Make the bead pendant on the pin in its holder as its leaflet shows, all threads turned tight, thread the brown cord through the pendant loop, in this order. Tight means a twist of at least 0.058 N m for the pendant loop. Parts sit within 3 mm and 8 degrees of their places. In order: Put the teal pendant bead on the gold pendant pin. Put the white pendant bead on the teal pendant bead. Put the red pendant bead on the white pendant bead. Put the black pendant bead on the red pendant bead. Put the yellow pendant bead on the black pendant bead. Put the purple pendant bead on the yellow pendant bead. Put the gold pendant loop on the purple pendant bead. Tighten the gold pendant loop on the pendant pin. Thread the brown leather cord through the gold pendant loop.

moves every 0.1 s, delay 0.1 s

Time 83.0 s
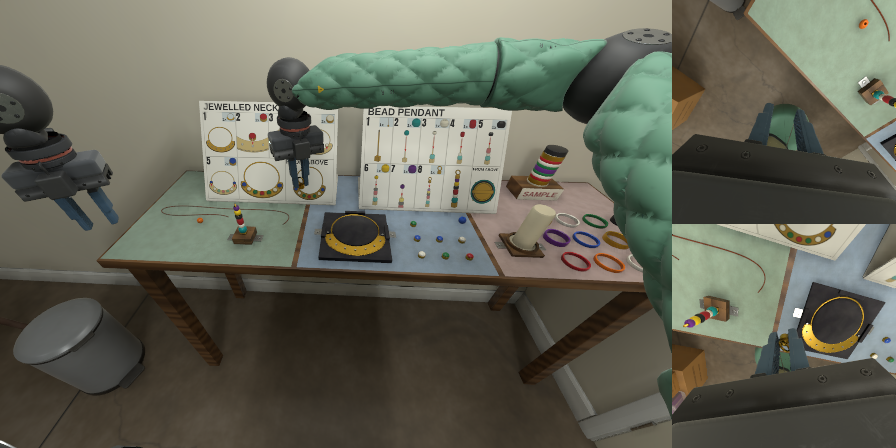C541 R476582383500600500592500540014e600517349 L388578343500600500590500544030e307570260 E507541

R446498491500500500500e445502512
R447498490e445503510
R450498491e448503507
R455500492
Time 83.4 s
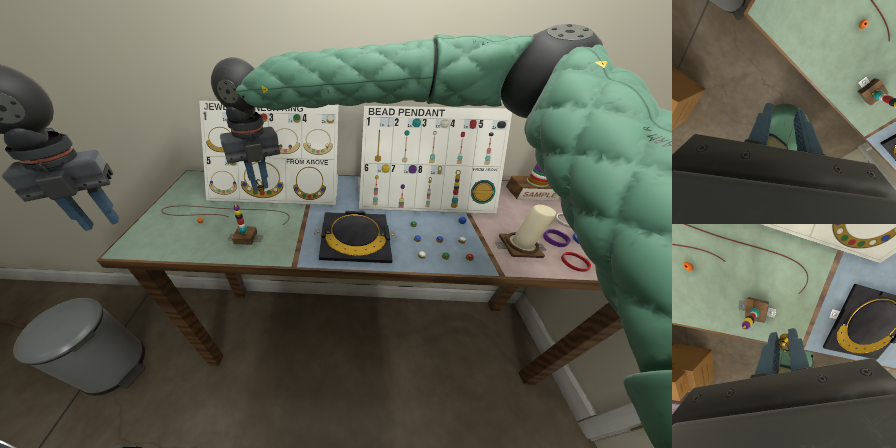C541 R453582380500600499592500540014e578517354 L389578343500600500590500544030e307570260 E507541

R465503494
R477506495
R488506497500499501500
R496505498
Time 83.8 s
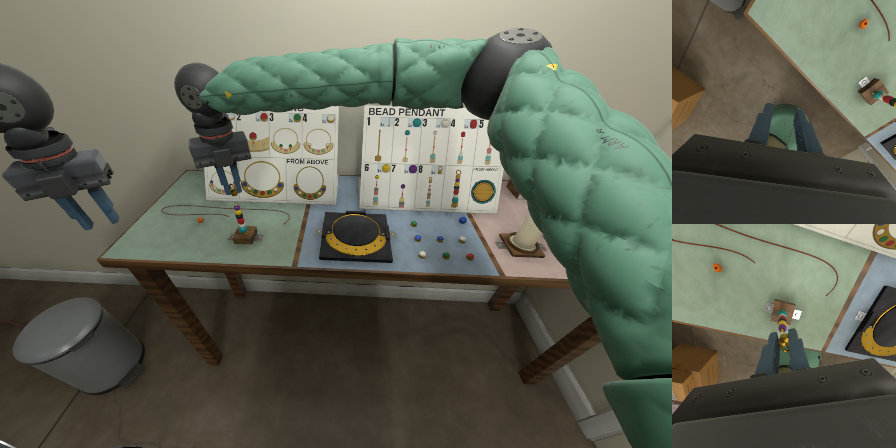C541 R439584378500600500592500540014e564518355 L389578343500600500590500544030e308570261 E507541

R500502499
hold
hold
R501500498
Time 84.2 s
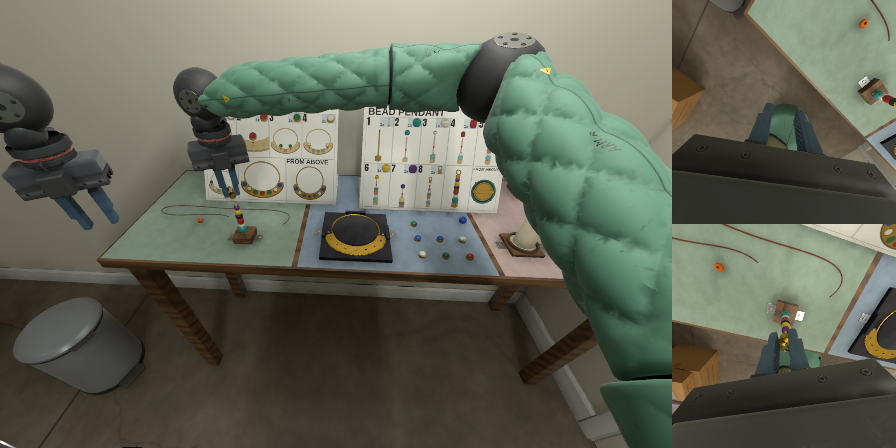C541 R438585378499600500591501541014e562519356 L389578343500600500590500544030e307570261 E507541

R501502498
R502504498
R502504497
R502504497
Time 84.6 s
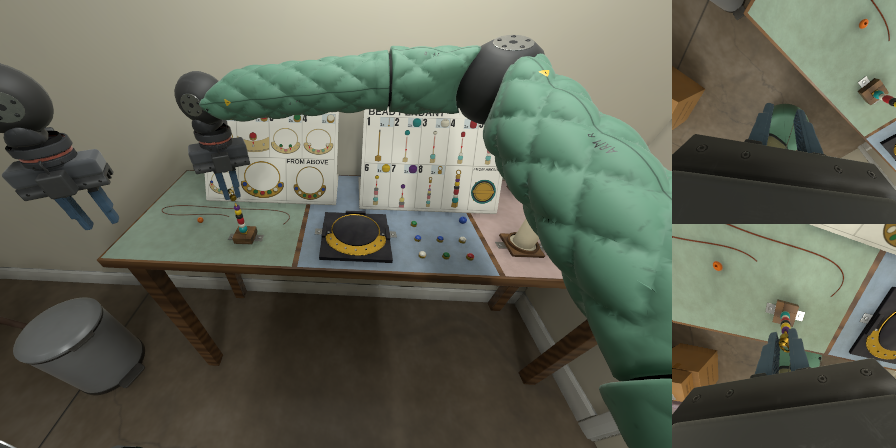C541 R438587378499600500591501541014e563520356 L389578343500600500590500544030e307570261 E507541

R501503498
R501503498
R501502498
R501502499
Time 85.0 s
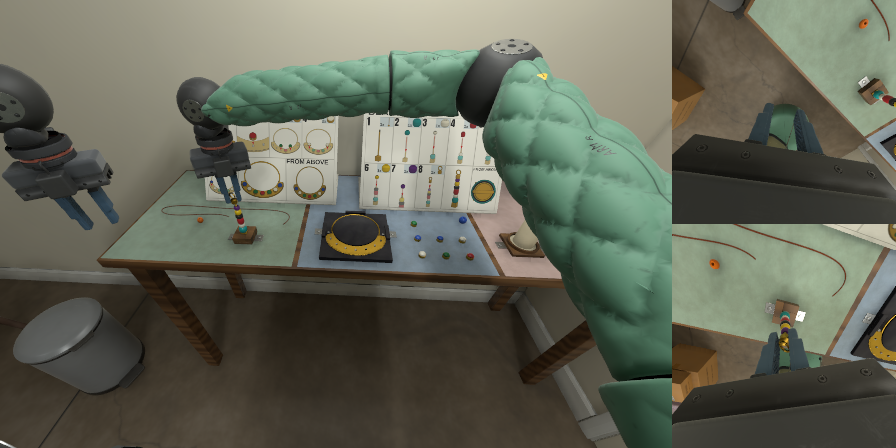C541 R438589377499600499591501541014e563521356 L389578343500600500590500544030e307570261 E507541

R501501499
R501501499
R501500499
R501500499
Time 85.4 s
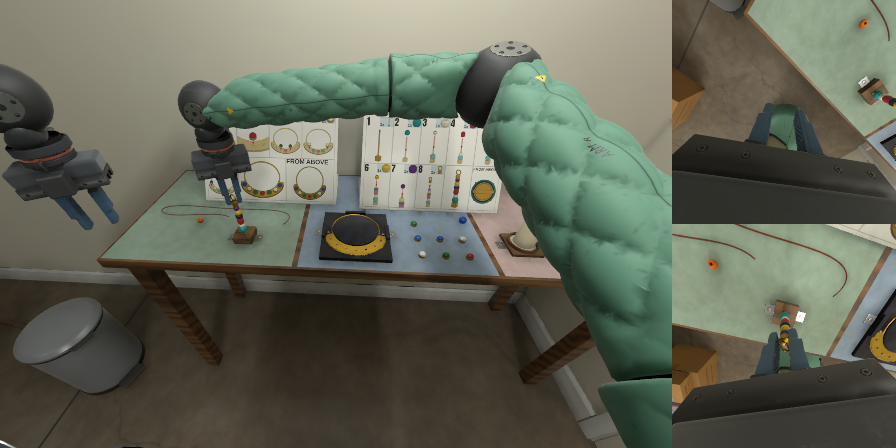C541 R438590377499600500591501541014e563521356 L389578343500600500590500544030e307570261 E507541

R501500499
R501500499
R501498499
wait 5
R501498499500500500513
hold
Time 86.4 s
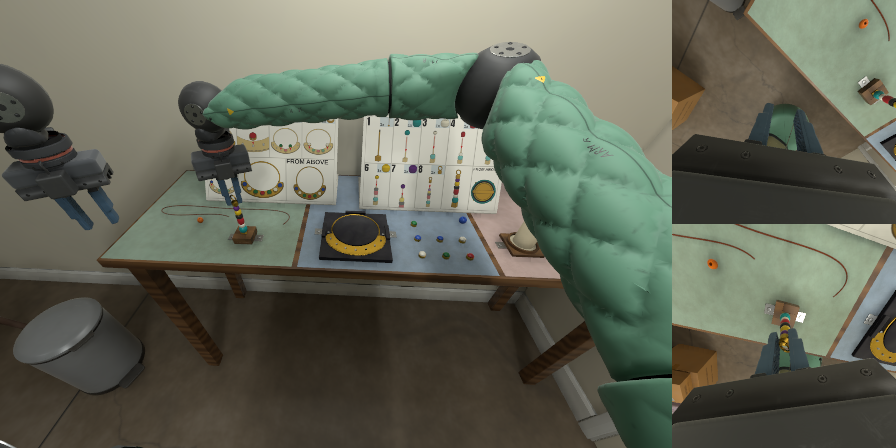C541 R438590377499600500591501541014e563522356 L389578343500600500590500544030e307570261 E507541

hold
hold
hold
R501499498501498500500
R501500497501493500500
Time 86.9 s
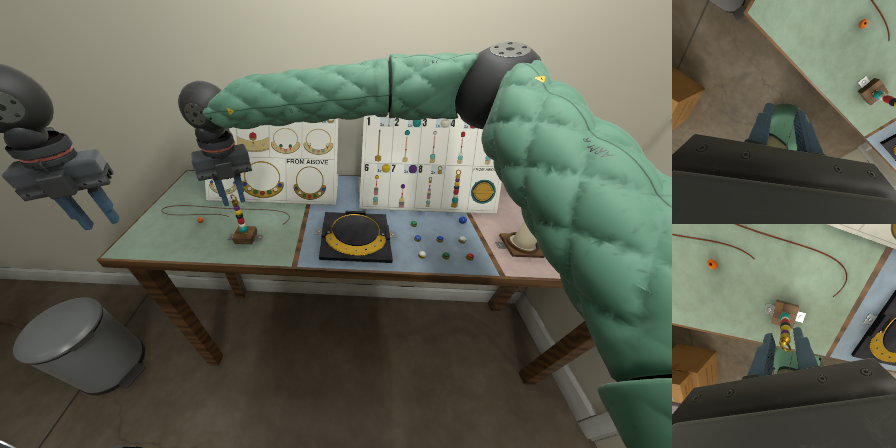C541 R438590377499600499591501541027e563522356 L389578343500600500590500544030e307570261 E507541

R502500496501485499500
R502500496500476499500
R501500497500472500500
R501500498500470500500
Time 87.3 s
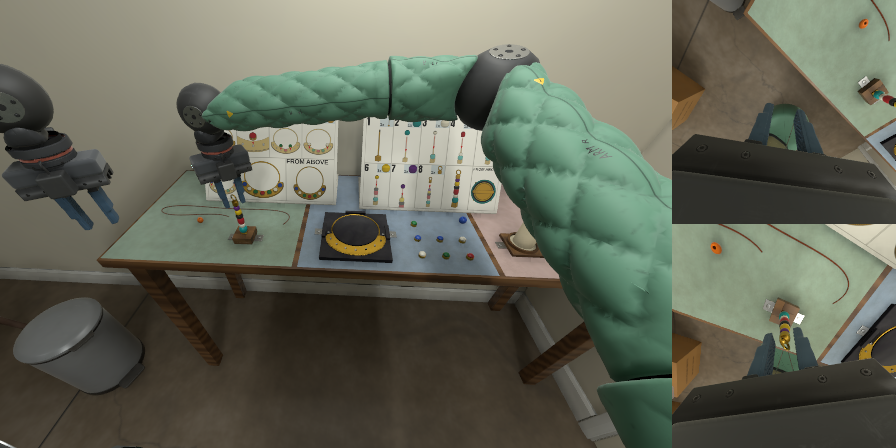C541 R439591376500600500581499559027e563523357 L389578343500600500590500544030e307570261 E507541

R501499498500475500500
R501498498500483500500
R501498499500491500500
hold
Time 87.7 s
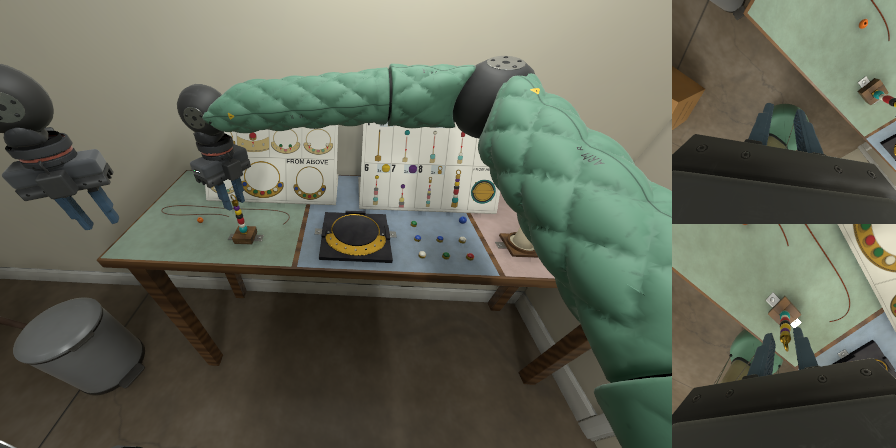C541 R439591376500600500554500584027e564526357 L389578343500600500590500544030e307570261 E507541

hold
R501499499500500500481
hold
hold
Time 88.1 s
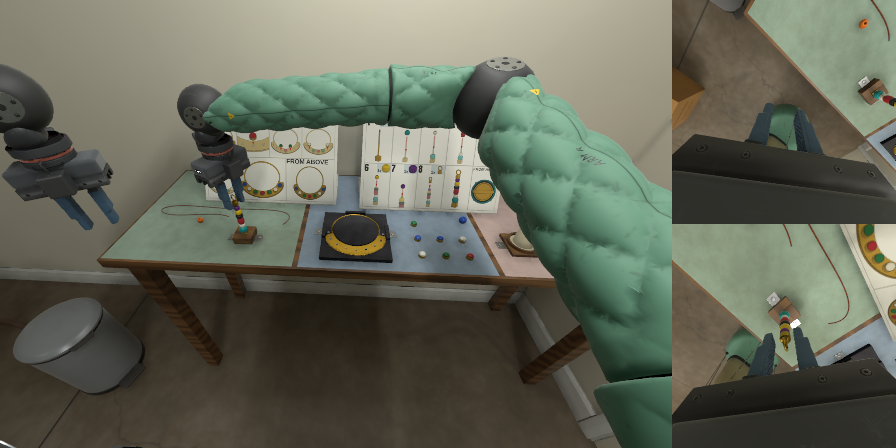C541 R439591376500600500552500586023e564526357 L389578343500600500590500544030e307570261 E507541

hold
hold
R501498498501508500500
R501498498501521500500e494495499
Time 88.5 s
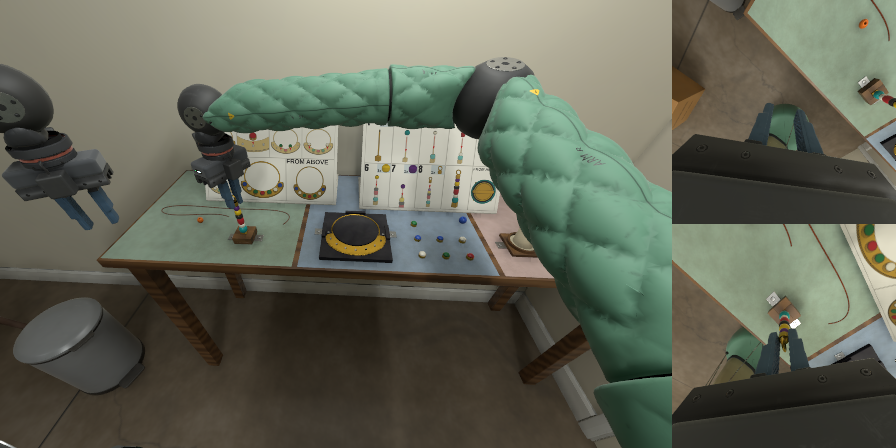C541 R439591376500600500553500585014e564526357 L389578343500600500590500544030e307570261 E507541

R501498499500535500500
R501498499500546500500
R501498499500550500500
R501498499500552500500e492491498
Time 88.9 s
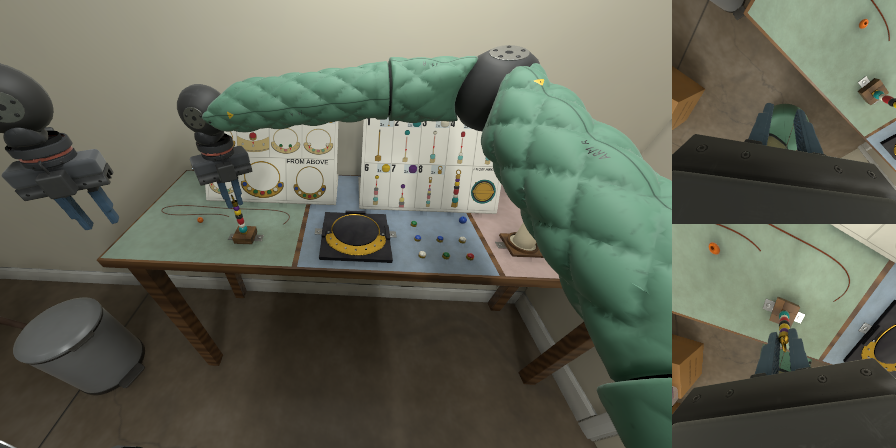C541 R439591376500600500590499544014e563523357 L389578343500600500590500544030e307570261 E507541

R501498499500553500500
R501498499501553500500
R501498499501553500500e492489497
R501498499500552500500e492486496
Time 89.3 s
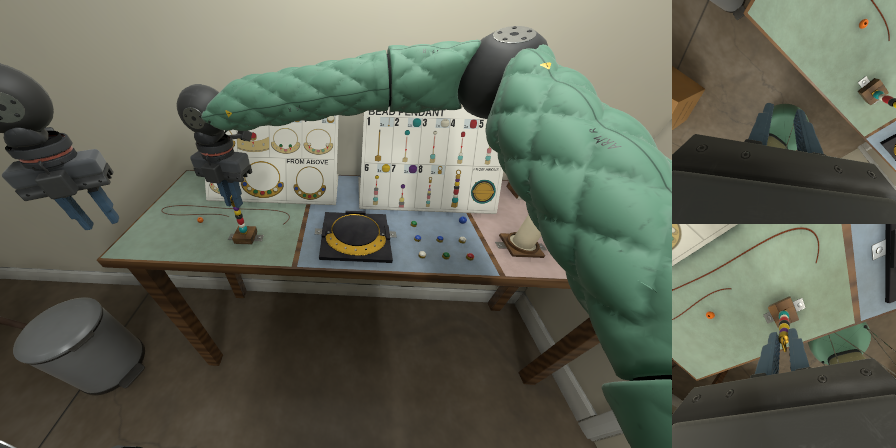C541 R439591376500600500594500467014e562517355 L389578343500600500590500544030e307570261 E507541

R501498499500551500500
R502498499500553500500
R501498499500552500500
R501498499500552500500e489484494
